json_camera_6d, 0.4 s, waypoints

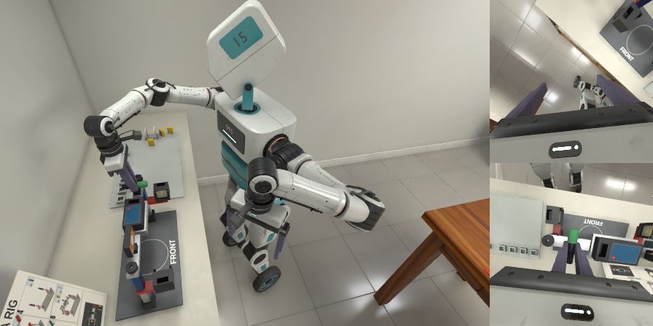R -393 81 922, 9 72 69, 25 65 -71, 17. L 26 218 717, -4 74 67, -88 -34 33, 128. Base. Camera 989, 4 -74 -67
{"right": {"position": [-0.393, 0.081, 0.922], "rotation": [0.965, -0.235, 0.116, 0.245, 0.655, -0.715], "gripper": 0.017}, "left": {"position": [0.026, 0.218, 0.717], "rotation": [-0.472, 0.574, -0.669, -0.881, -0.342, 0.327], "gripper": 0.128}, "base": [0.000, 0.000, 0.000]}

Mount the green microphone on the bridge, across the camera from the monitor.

{"right": {"position": [-0.394, 0.082, 0.923], "rotation": [0.966, -0.228, 0.123, 0.245, 0.652, -0.717], "gripper": 0.034}, "left": {"position": [0.026, 0.218, 0.717], "rotation": [-0.480, 0.572, -0.665, -0.877, -0.348, 0.333], "gripper": 0.128}, "base": [0.000, 0.000, 0.000]}
